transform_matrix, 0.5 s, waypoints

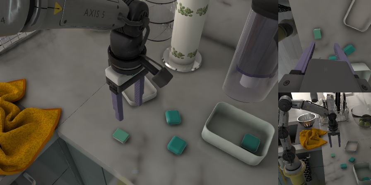R 247 -229 105, 0 0 -100, 57 -82 0, 50. Camera -88 -185 549, 64 -13 -75, -18 -98 1
matrix: 0.820 0.572 -0.002 0.247 0.572 -0.820 0.000 -0.229 -0.001 -0.001 -1.000 0.105; gripper: 0.050

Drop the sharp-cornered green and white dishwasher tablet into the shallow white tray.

matrix: 0.693 0.721 -0.001 0.236 0.720 -0.693 -0.003 -0.201 -0.003 0.001 -1.000 0.047; gripper: 0.047
